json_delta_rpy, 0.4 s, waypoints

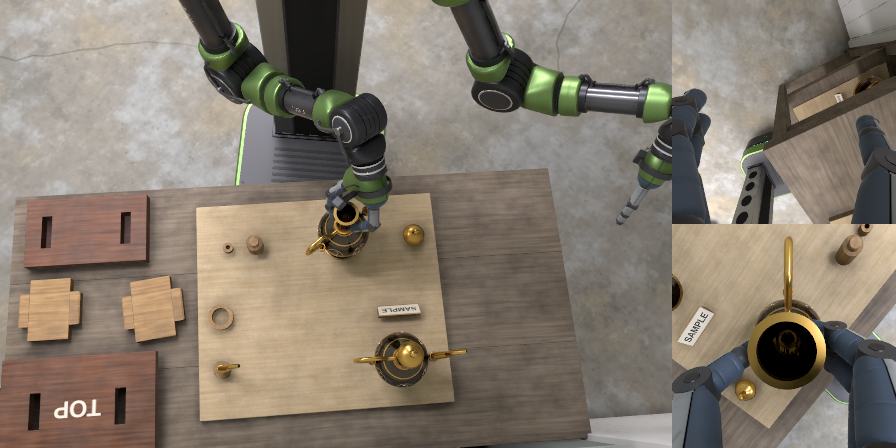R 427 113 199, 30 -25 -92, -65 -76 0, 30, tips 0 -23 145, 12 23 146, -12 25 147. L 304 701 162, 5 12 -99, 91 -42 0, 126, tips 0 75 145, 12 -74 147, -12 -74 147. Base. Camera 769 84 1388, -27 1 -96, -7 100 3

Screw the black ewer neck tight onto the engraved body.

{"right": {"position": {"x": -1.4, "y": -1.7, "z": -0.7}, "rotation": {"roll": -0.2, "pitch": 0.2, "yaw": 33.6}, "grip": 0.27, "thumb": {"thumb_x": 0.0, "thumb_y": -3.1, "thumb_z": 1.1}, "index": {"index_x": 0.0, "index_y": 1.3, "index_z": 0.0}, "middle": {"middle_x": 0.0, "middle_y": 0.3, "middle_z": -0.1}}, "left": {"position": {"x": 0.1, "y": -0.1, "z": 0.2}, "rotation": {"roll": 0.1, "pitch": 0.0, "yaw": 0.0}}}
